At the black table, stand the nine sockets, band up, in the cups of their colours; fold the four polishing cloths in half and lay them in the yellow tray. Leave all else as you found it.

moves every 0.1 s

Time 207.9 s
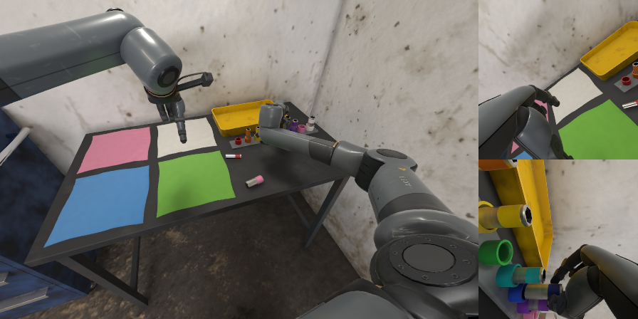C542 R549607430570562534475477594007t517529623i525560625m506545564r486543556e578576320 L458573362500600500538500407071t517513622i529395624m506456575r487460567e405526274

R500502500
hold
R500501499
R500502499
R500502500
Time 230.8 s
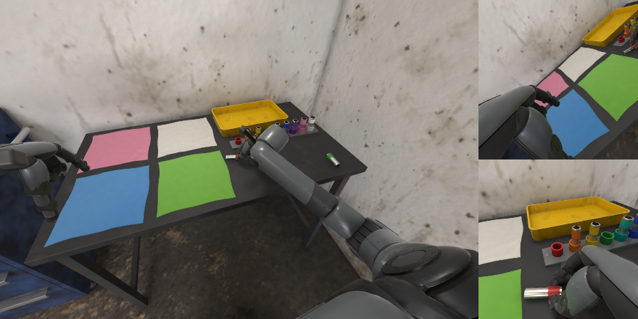C542 R498625390441581504525513596003t515531623i524556625m506544569r487540561e576609297 L415573309500600500521500402071t517513622i529395624m506456575r487460567e377528206

hold
Ri498480491m500500497r500501497
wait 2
Rt505521493m500501498r500501498
R500500500
R500495500
R500488500
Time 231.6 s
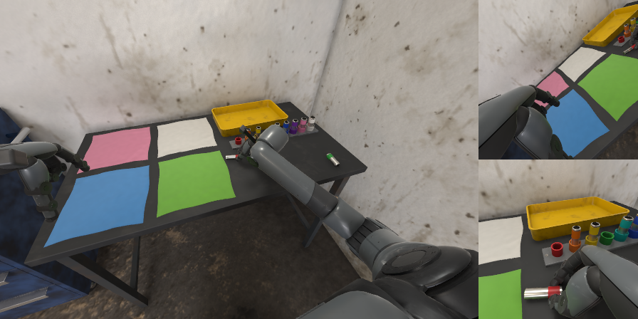C542 R498624390441581504525513596003t514531623i524556625m506545564r487542556e576609297 L415573309500600500521500402071t517513622i529395624m506456575r487460567e377528206

R500480501
R499475501t507520494r500501500
R499478502501499495500
R499485503503498489500
R498490503503497486500
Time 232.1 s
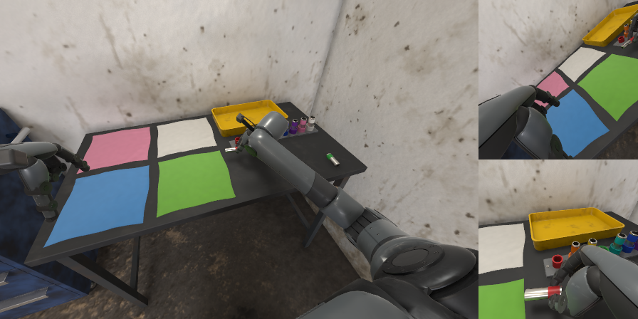C542 R498614391447585505524509597003t515531623i524556625m506545564r486543556e576605302 L415573309500600500521500402071t517513622i529395624m506456575r487460567e377528206

R497492503503497484500
R498492503503497484500
R498493503503497484500
R498494503503497484500
R497494503504497484500
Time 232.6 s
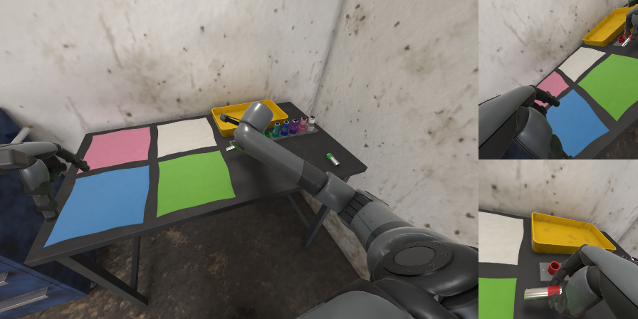C542 R498611393474596508520497598003t515531623i524556625m506545564r486543556e572598311 L415573309500600500521500402071t517513622i529395624m506456575r487460567e377528206

R497494503504498484500
R497494503503498484500
R497495503503497485500
R497495503503497485500t507521493
R498495504503497484500
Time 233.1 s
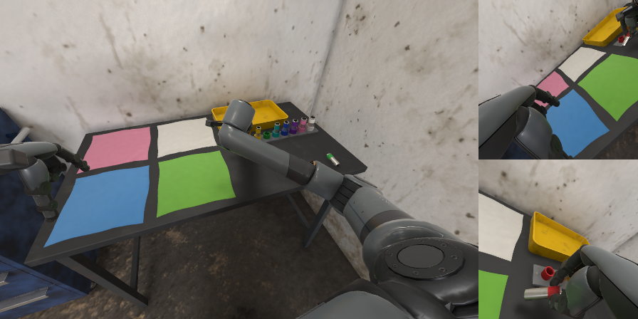C542 R498609395502599514513485598003t515531623i524556625m506545564r486543556e567592317 L415573309500600500521500402071t517513622i529395624m506456575r487460567e377528206

R497495503503497484500e491486511
R497495503503497484500
R498495503503498485500
R498495503503498485500
R497495503504497484500
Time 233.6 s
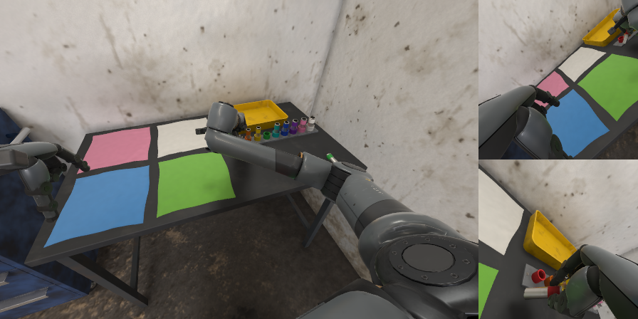C542 R497606397530593521503477597003t515531623i524556625m506545564r486543556e561586322 L415573309500600500521500402071t517513622i529395624m506456575r487460567e377528206

R497496503504497484500
R498497503503497484500
R498497503503497484500
R498497503503497484500
R498497504503498485500
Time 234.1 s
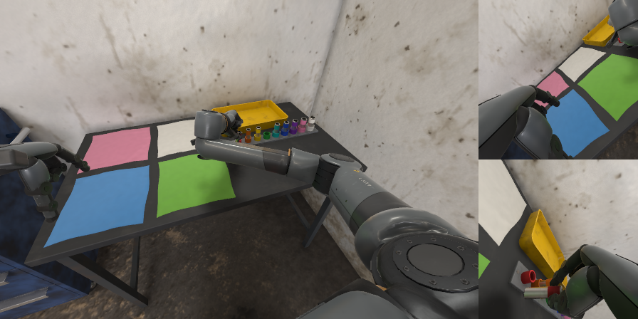C542 R497604399553580528491472596003t516531623i524556625m506545564r486543556e556582325 L415573309500600500521500402071t517513622i529395624m506456575r487460567e377528206

R498498504503498485500
R498499503503497484500
R499498504504497484500
R499499507503497486500
R498499511502498489500
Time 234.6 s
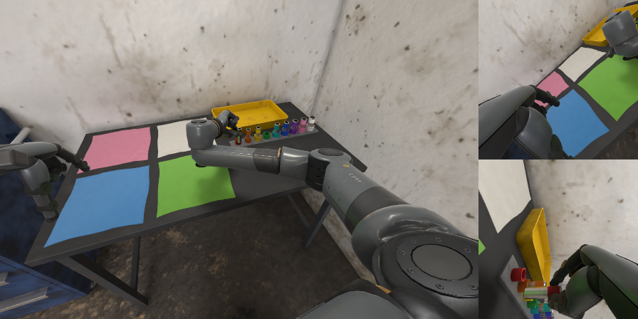C542 R497603402572560536478471593003t516531623i524556625m506545564r486543556e551580327 L415573309500600500521500402071t517513622i529395624m506456575r487460567e377528206

R498502517501499493500e489493503
R498505521
R498506519
R499505514
R500503507
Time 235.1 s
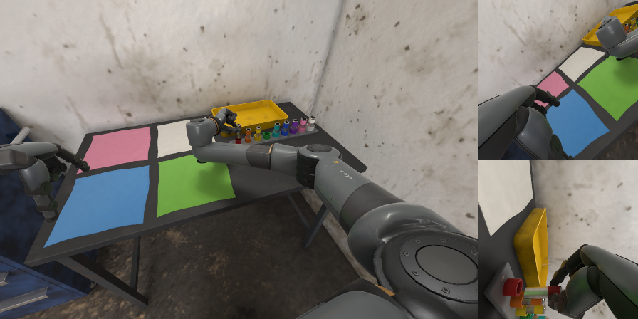C542 R496604411577553537474472593003t516531623i524556625m506545564r486543556e545578327 L415573309500600500521500402071t517513622i529395624m506456575r487460567e377528206

R500500502
hold
hold
R500500500501500501500
R500501500501500502500
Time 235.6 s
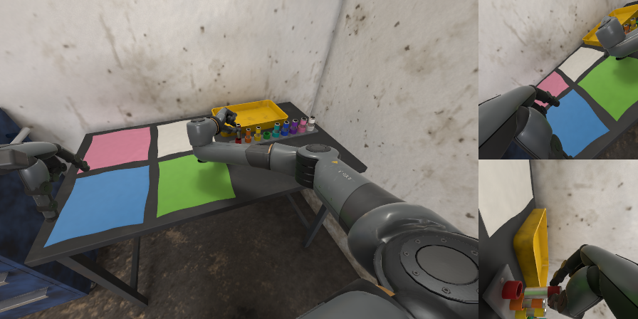C542 R496605412576553538474471592003t516531623i524556625m506545564r486543556e544578328 L415573309500600500521500402071t517513622i529395624m506456575r487460567e377528206

R500502501501500503500
R500502501502500503500
R500502500502500503500
R500502500
R500502500
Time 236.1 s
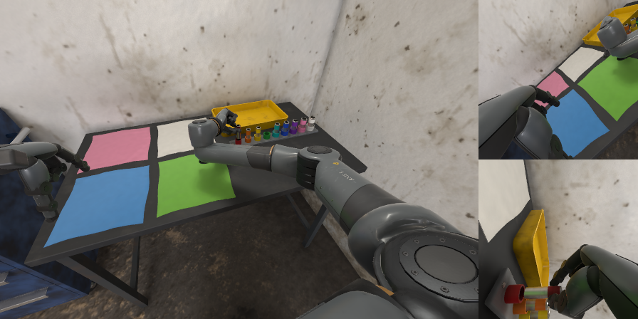C542 R496606412573556539476468592003t516531623i524556625m506545564r486543556e545579327 L415573309500600500521500402071t517513622i529395624m506456575r487460567e377528206

R500502500t507521493
R500502500
R500502500
R500502500
R500502500
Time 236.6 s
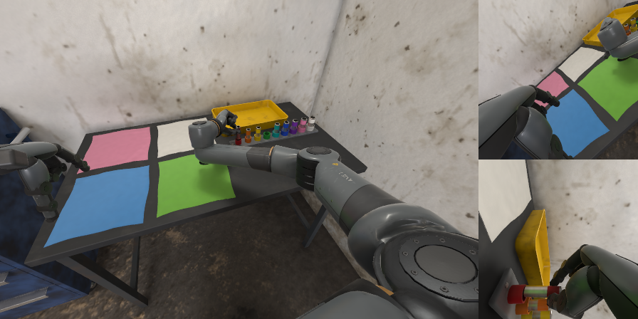C542 R496607413573556539476468591004t517530624i524556625m506545564r486543556e545579327 L415573309500600500521500402071t517513622i529395624m506456575r487460567e377528206

R500503499
hold
R500500501
hold
hold
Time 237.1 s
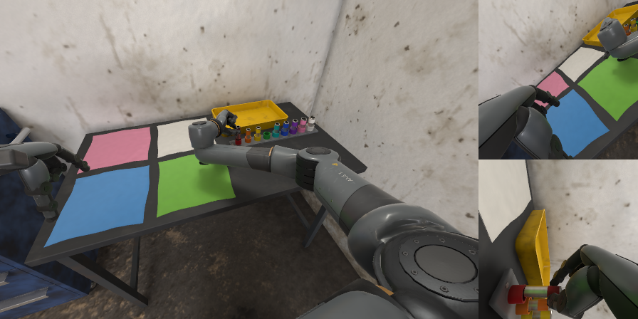C542 R495607413573556539476468591004t517531624i524556625m506545564r486543556e545579327 L415573309500600500521500402071t517513622i529395624m506456575r487460567e377528206

hold
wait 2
R501499500
R501497499
R500497499498500500500
R499497498497500499500
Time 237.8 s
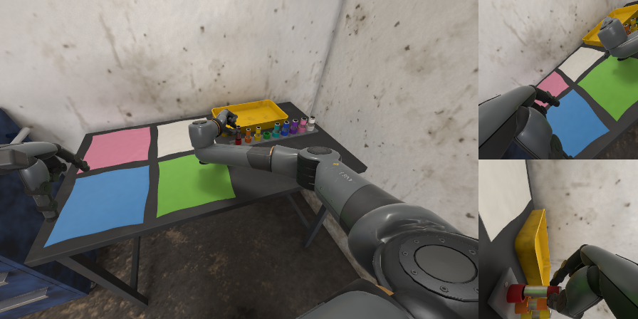C542 R496607412573556538476469592004t517530624i524556625m506545564r486543556e545579327 L415573309500600500521500402071t517513622i529395624m506456575r487460567e377528206

R499498498498500499500
hold
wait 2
Rt504521493
hold
R500500501499500499500
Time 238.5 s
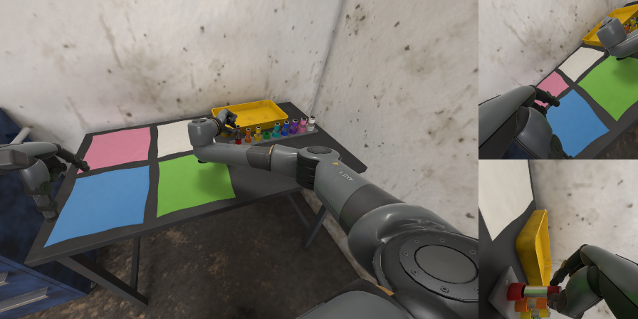C542 R495606412574556537475471592004t517531624i524556625m506545564r486543556e545579327 L415573309500600500521500402071t517513622i529395624m506456575r487460567e377528206

R500500501498500499500
R500500501
R500500501499500500500
hold
R500501500
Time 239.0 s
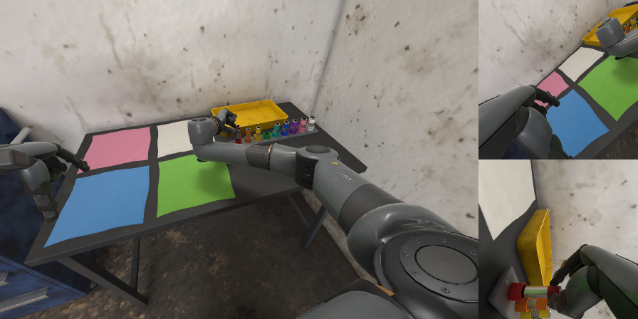C542 R495606412575556536475473593004t517531624i524556625m506545564r486543556e544578327 L415573309500600500521500402071t517513622i529395624m506456575r487460567e377528206

R500502500
R500502500
R500502500
R500502499
R500502499
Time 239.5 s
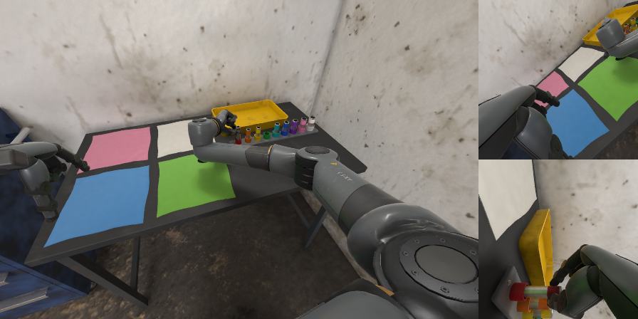C542 R495608412575556536475473593004t517531624i524556625m506545564r486543556e544579327 L415573309500600500521500402071t517513622i529395624m506456575r487460567e377528206

R500503500
R500503500
R500503500
R500504500
R500505500
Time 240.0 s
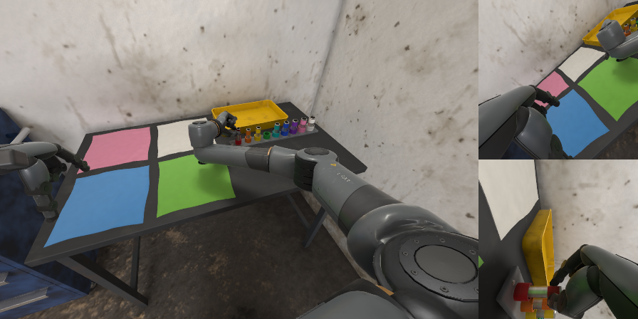C542 R495609412574556536475473593004t516531624i524556625m506545564r486543556e544580327 L415573309500600500521500402071t517513622i529395624m506456575r487460567e377528206

R500504500
R500504500
R500504500
R500503500
R500502500
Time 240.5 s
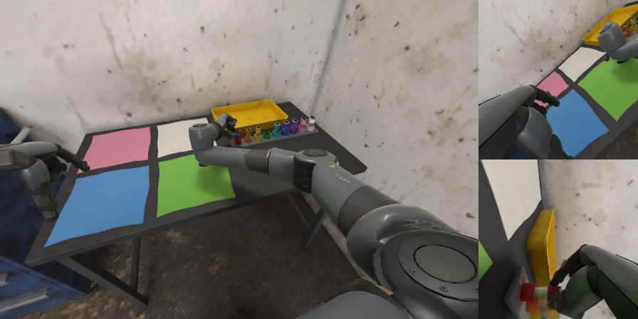C542 R495612413574556536475473593003t516531624i524556625m506545564r486543556e543581326 L415573309500600500521500402071t517513622i529395624m506456575r487460567e377528206

hold
hold
hold
R501500500t502511497i499490496
Rt501500500i500499500
Rt500499500i500501500
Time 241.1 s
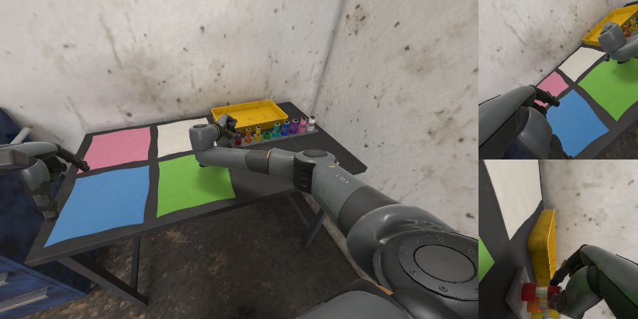C542 R496612413574556536475473593005t516530624i524557625m506545564r486543556e543581326 L415573309500600500521500402071t517513622i529395624m506456575r487460567e377528206

Rt500498500i500501500
Rt500498500i500502500
Rt500498500i500502500
Rt501493500i501510500m500499504r500499504
Rt500490500i501513500m500500506r500498506
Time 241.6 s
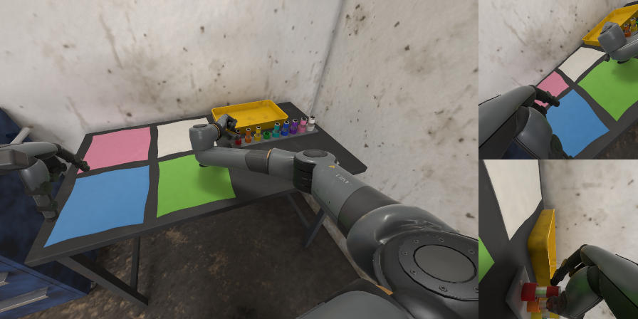C542 R496612413574556536475473593011t516526624i525561626m506544565r486543557e543581326 L415573309500600500521500402071t517513622i529395624m506456575r487460567e377528206

Rt500493500m500500506r500497507
Rt500498500m500500506r500499506
Ri500502499m500500505
Rr500500503
Rm500500502
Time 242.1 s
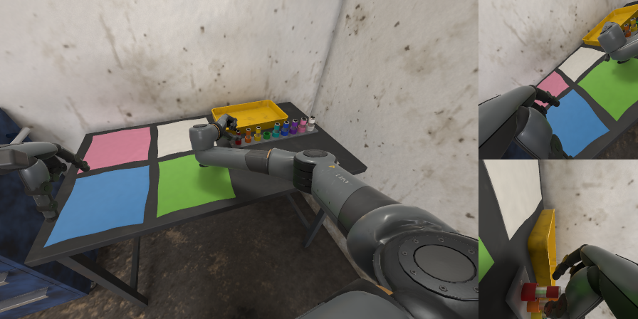C542 R496612413574556536475473593022t516520624i526572625m506544574r487540566e543581326 L415573309500600500521500402071t517513622i529395624m506456575r487460567e377528206

hold
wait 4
R499497499
R499491499
R498483499
R498477499
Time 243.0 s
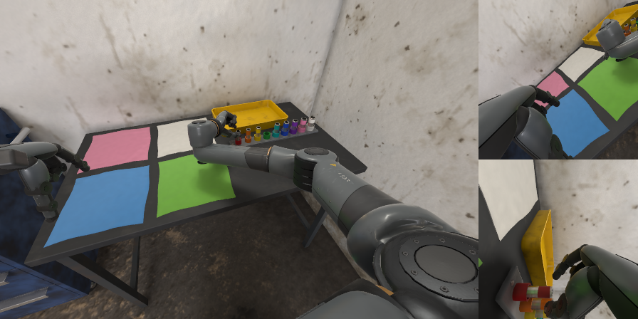C542 R495608412574556536475473593022t516520624i526572625m506544575r487540567e544580327 L415573309500600500521500402071t517513622i529395624m506456575r487460567e377528206

R501475496498499501500
R507477492495496502500
R515481488491494504500e533490502
R521488484489492506500e540493499
R524492483488491506500
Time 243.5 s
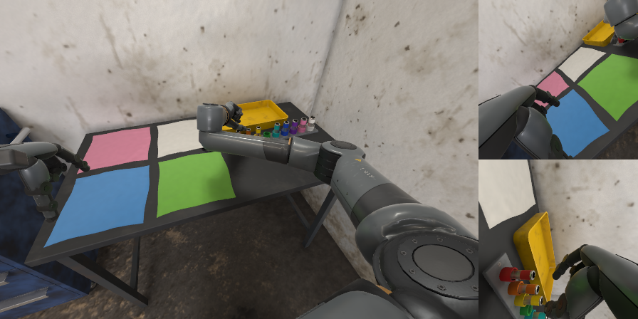C542 R501598406567566535467484593022t516520624i526573625m506544575r487540567e556575328 L415573309500600500521500402071t517513622i529395624m506456575r487460567e377528206

R525494482487490506500
R524494483487491506500
R524494483487491507500
R524493483487491507500
R524493483487491506500
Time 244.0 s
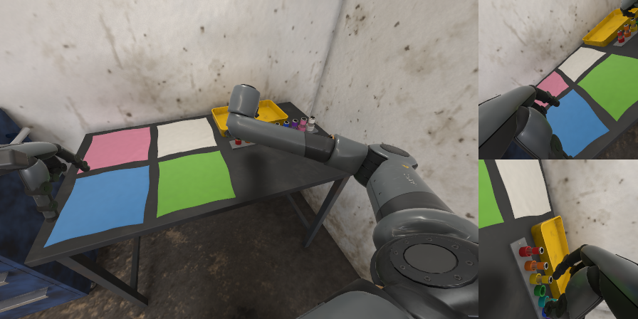C542 R514595397553580528452501588022t516520624i526573625m506544575r487540567e577573322 L415573309500600500521500402071t517513622i529395624m506456575r487460567e377528206

R524494483487491506500
R524494483486491507500e532485484
R524494482486491507500
R524493482487490506500
R523494483487490506500
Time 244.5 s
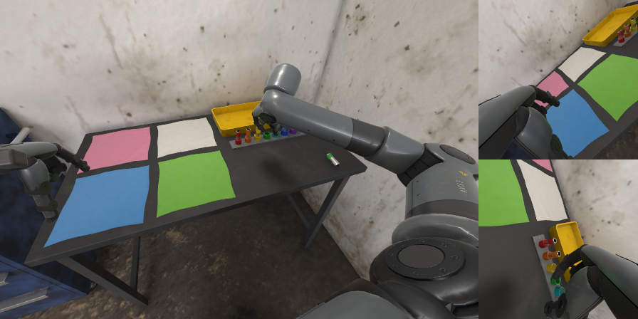C542 R526593387539591515436515576022t516520624i526573625m506544575r487540567e594566312 L415573309500600500521500402071t517513622i529395624m506456575r487460567e377528206

R523494484487491507500
R522495485487492506500
R520495486489492505500
R516496488491494505500
R513497491492495504500
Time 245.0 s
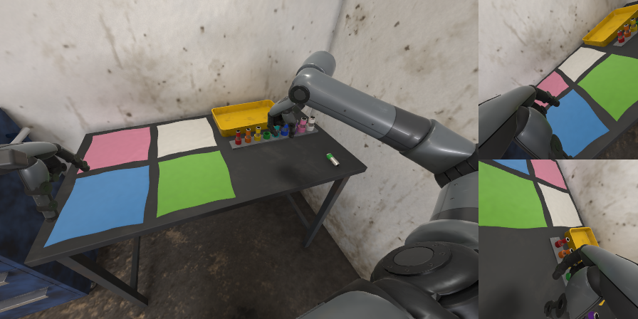C542 R536591379528596501425521562022t516520624i526573625m506544575r487540567e603560304 L415573309500600500521500402071t517513622i529395624m506456575r487460567e377528206

R508498494495497502500
hold
R500500500499500500500
R500500500
hold
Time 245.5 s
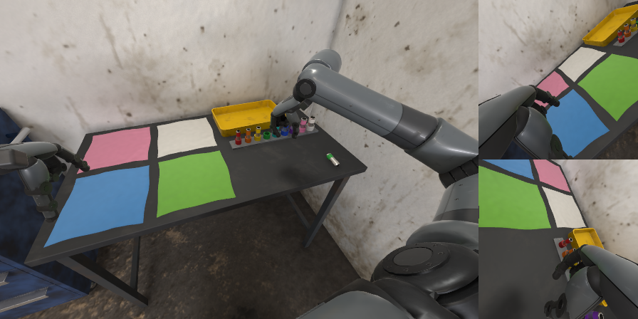C542 R538590378527596499423523560022t516520624i526573625m506544575r487540567e604560303 L415573309500600500521500402071t517513622i529395624m506456575r487460567e377528206

B500500496
B501500486
B503500471
L501500501 B505500455
R502501501 L502500502 B506500442
